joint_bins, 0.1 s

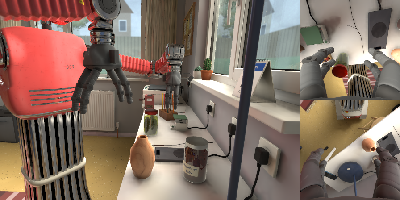R joints 105 22 -84 97 99 -98 -13, 493 -36 260, 0 0 -100, 0 100 0, 126, tips 18 -74 147, 18 74 147, -18 74 147, -18 -74 147. L joints 65 68 -47 115 -95 106 -21, 449 375 182, 0 0 -100, 46 -89 0, 85, tips 18 53 147, 18 -48 147, -18 -48 147, -18 48 147. Torso joints 334. Camera 877 -310 363, -62 76 -20, 77 64 2

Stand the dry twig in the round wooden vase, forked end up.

127 134 129 137 129 128 131 255 128 128 128 128 128 128 128 128 128 128 128 128 127 123 126 121 123 127 140 140 128 126 128 128 131 125 128 131 125 128 125 125 128
